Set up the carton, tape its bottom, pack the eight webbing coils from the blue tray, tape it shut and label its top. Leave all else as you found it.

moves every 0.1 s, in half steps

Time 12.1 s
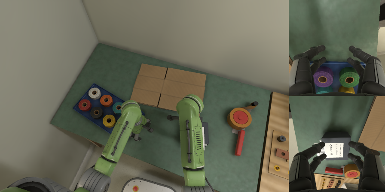C564 R535726315512599498511500599060t518462647i518538646m482538646r482462646e527678240 L476752320509599494444500417060t518538646i518462646m482462646r482538646e438692253

R489504496 L485528505
R469516498 L471514514
R438534499 L456504521
R428544500 L450500522
R443542502 L456498516
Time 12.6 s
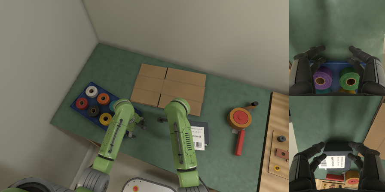C564 R524733315512599498511500599060t518462647i518538646m482538646r482462646e524680240 L469755324509599494444500417060t518538646i518462646m482462646r482538646e437693255

R468528503 L476492505
R488512500 L502482492
L516460488
L513434494
L498418515
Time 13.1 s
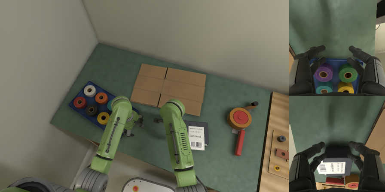C564 R520736315512599498511500599060t518462647i518538646m482538646r482462646e523681240 L467747324509599495444501417060t518538646i518462646m482462646r482538646e437690254

L483416546
L475426559
R498500499 L476442553
L484464532e504484537
L493484512
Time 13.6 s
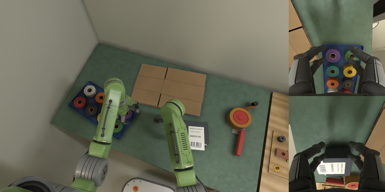C564 R520737316512599498511500599060t518462647i518538646m482538646r482462646e523681240 L463731336509599494444500417060t518538646i518462646m482462646r482538646e438682265

hold
hold
hold
hold
hold
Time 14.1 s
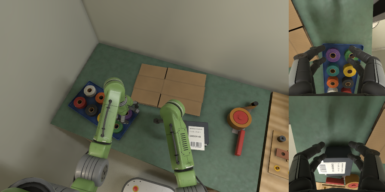C564 R520736315512599498511500599060t518462647i518538646m482538646r482462646e523682240 L463730336509599494444500417060t518538646i518462646m482462646r482538646e438682266

R502500501 L502500501
hold
hold
hold
R501508498 L500490523503496495500t500494500i500505500m500506500r500495500
R501520498 L501480554506490490500t500489500i500511500m500511500r500489500
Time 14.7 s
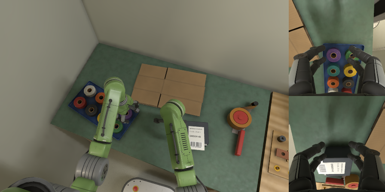C564 R520737315512599499511500599060t518462647i518538646m482538646r482462646e523682240 L463730338510599495445502416059t518537646i518463646m482462646r482537646e438682267

R503536499 L501468586510484483500t500488500i500512500m500512500r500488500
R503546499 L503460608514480480500t500488500i500511500m500512500r500488500
R505546499 L505454620516478477500t500488500i500511500m500512500r500488500
R509538496 L504452622518478476500t500489500i500511500m500512500r500488500
R516522496 L502452621518476476500t500495500i500506500m500505500r500495500
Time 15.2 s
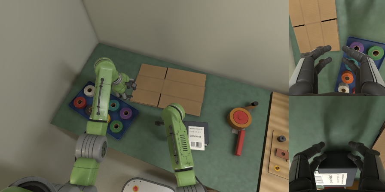C564 R522748316512599498511500599060t518462647i518538646m482538646r482462646e523686240 L464720366528596509462519409023t518518647i518479646m482480647r482520647e437676286

R522508494 L502452621518476476500t500497500i500504500m500505500r500495500
R527500493 L505452620518476476500t500498499m500503499r500497499
R530500492 L504454618517478478500t500493498i500508498m500510497r500490497
R534500494 L503462596515482481500t500500501i500500501m500501500r500499500
R542500492 L504470569512486486500t500497499i500506498m500506498r500494498
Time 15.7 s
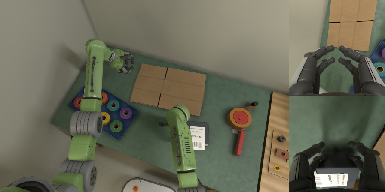C564 R526749315511599499511500599060t518462647i518538646m482538646r482462646e525687238 L465709395542587526484535408011t518512645i518486646m482488645r482512645e435666304

R549500491 L508484534507492492500t500503501i500499501m500496502r500504502
R552498490 L511490509504496498500m500497501
R542498492r500501501
R525496493
R505490496m500500501
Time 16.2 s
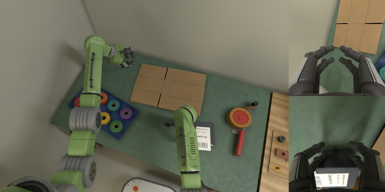C564 R532749314511599499511500599060t518462647i518538646m482539646r482462647e526687237 L466707403545584531490539408013t518515646i518486646m482485646r482515647e435664306

R489478498 Li500499500
R484452500
R485432498
R489436498m500500499r500500499
R494452499
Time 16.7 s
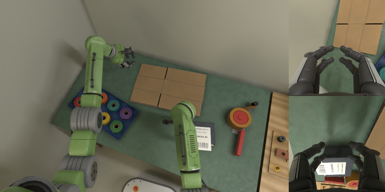C564 R530737314512599499511500599060t518462647i518538646m482538647r482462647e525682238 L466707403545584531490539408014t518515646i518485646m482485646r482515647e435664306

R497474498
hold
hold
L502498497
hold
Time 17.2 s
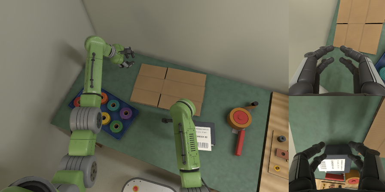C564 R529734315512599498511500599060t518462647i518538646m482538646r482462646e525681239 L466707403545584531490539408014t518515646i518485646m482485646r482515647e434664306

hold
L500496496
R500498496 L501496494
hold
hold
hold
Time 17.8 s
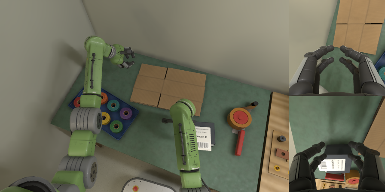C564 R529734314512599498511500599060t518462647i518538646m482538646r482462646e525681238 L466707402545584531490539408014t518515646i518485646m482485646r482515647e434664306

R510492510503502502500t500506500i500494500m500494500r500505500
R521484528507504504500t500511500i500489500m500489500r500511500
R535472555514506508500t500512499i500488500m500488500r500512500
R548462576521506512500t500513499i500488500m500488500r500512500
R558454591525508512500t500512500i500488500m500488500r500512500
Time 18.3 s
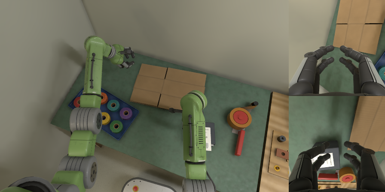C564 R537728328505599509516490598033t518476646i518525647m482525646r482475646e528679245 L466707402545584531490539408014t518515646i518485646m482485646r482515647e434664306

R562454598527510513500t500511500i500488500m500488500r500511500
R563452599527510513500t500503500i500494499m500494499r500506499
R563450599527510513500t500512495i500481493m500482493r500519493
R563448599529510514500t500501500i500498500m500498500r500502500
R562450598529508514500t500507498i500490497m500491497r500509497
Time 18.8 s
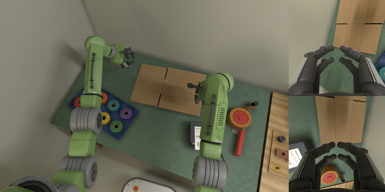C564 R553715355495595531527471592006t518488645i518510644m482510644r482490644e537673260 L466707402545584531490539408014t518515646i518485646m482485646r482515647e434665306

R559452594527508513500t500496503i500506504m500506504r500494504
R556456587525508512500i500505502
R543466566520508509500
R527478541513506505500r500497501
R509488517508502502500m500501500
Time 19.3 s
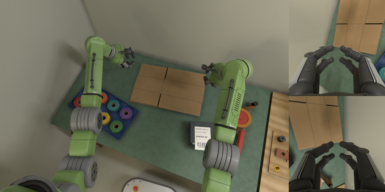C564 R564707374489588546535460585014t518485647i518515646m482515647r482486647e546665272 L466707402545584531490539408014t518515646i518485646m482485646r482515647e434665306

hold
R499498497
hold
Re501506505 Le501494505
hold
